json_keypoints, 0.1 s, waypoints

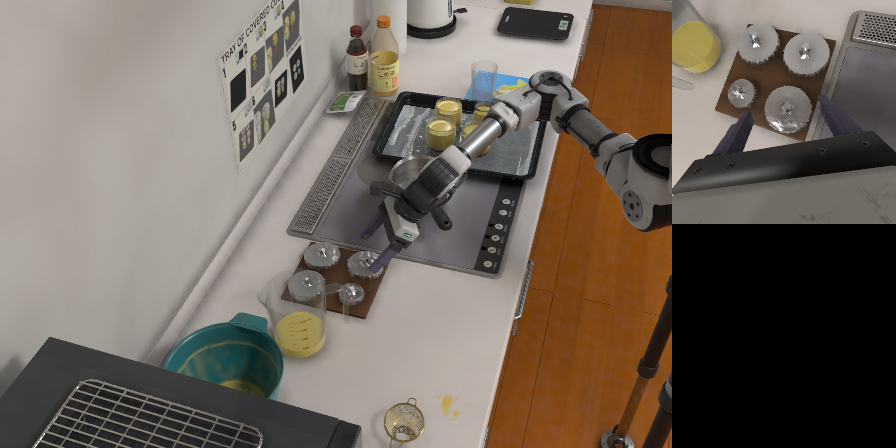R 774 124 61, 54 30 -78, 49 -87 1, 90. Base. Camera 386 1210 1196, 29 -68 -67, -94 -35 -6
{"arm": {"points": [708.5, 88.2, 154.5, 746.7, 172.5, 60.3, 801.0, 76.4, 60.9]}, "base": [0.0, 0.0, 0.000]}

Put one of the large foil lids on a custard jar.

{"arm": {"points": [708.0, 87.4, 154.7, 746.3, 171.8, 60.6, 800.3, 75.5, 61.0]}, "base": [-0.3, 0.0, 0.000]}
